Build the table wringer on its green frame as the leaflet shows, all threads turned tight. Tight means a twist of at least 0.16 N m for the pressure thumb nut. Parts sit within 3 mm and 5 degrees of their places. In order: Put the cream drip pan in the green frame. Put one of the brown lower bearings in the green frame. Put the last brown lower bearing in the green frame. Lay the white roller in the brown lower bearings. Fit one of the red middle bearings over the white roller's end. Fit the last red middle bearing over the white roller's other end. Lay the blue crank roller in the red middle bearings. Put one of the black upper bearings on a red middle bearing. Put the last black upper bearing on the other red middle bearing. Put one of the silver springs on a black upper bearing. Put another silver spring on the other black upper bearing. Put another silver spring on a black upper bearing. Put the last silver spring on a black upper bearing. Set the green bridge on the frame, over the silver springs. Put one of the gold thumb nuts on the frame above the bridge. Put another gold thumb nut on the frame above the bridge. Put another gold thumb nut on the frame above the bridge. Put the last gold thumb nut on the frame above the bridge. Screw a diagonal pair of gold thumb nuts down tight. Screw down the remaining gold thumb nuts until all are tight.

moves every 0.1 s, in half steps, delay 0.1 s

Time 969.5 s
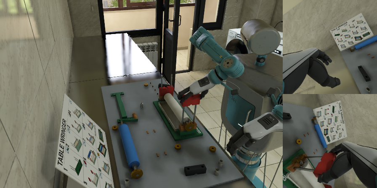C529 R556620452485586549403497475078t515501626i521595626m504595626e575568506 L575613370478596516589513543059t515491625i521416626m504416626e667607348

R500510500
R500510500
hold
hold
hold
R500516500
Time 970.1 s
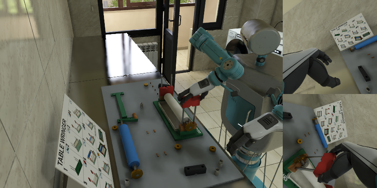C529 R556621452485586549403497475078t515501626i521595626m504595626e575568506 L575613370478596516589513543059t515491625i521416626m504416626e667607348

R500534500e484524495
R500550500e474540495
R500558500
R500562500
R500560500e478548491
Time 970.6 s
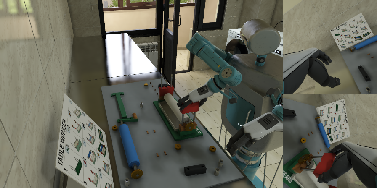C529 R556631452485586549403497475078t515501626i521595626m504595626e571575504 L575613370478596516589513543059t515491625i521416626m504416626e667607348

R500560500e472558495
R498558500e474560495
R500546500e484542495
R502534500e492528496
R500518500e498512496
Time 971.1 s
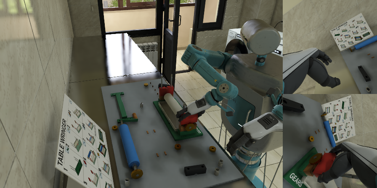C529 R556646451485586549403497475078t515501626i521595626m504595626e565588502 L575613370478596516589513543059t515491625i521416626m504416626e667607348

hold
hold
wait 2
Rt501521500i498486501m501492500
Rt500506501i499496501m500498500
Rt500499500i500501500m500501500
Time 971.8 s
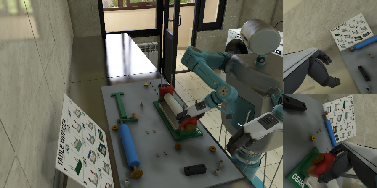C529 R556648451485586549403497475079t515501626i521595626m504596626e565590502 L575613370478596516589513543059t515491625i521416626m504416626e667606348

Rt500499500m500501500
Rt500499500i500501500m500502500
Rt500499500i500501500m500502500
Rt500499500i500501500m500502500
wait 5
R503482490
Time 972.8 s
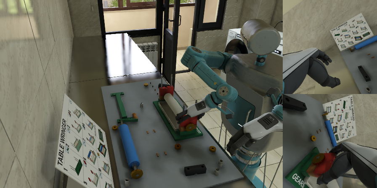C529 R556648451485586549403497475087t515497625i521599626m504599626e565590502 L575613370478596516589513543059t515491625i521416626m504416626e667606348

R507460480
R509436474t500499500m500502500
R509418474t500497500i500501500 L498500502t500502500i500497500m500497500
R507404482t500496500i500502500m500502500e534442494 L483506513t500503500
R502400494498500500500e536428506 L465514524i500497500
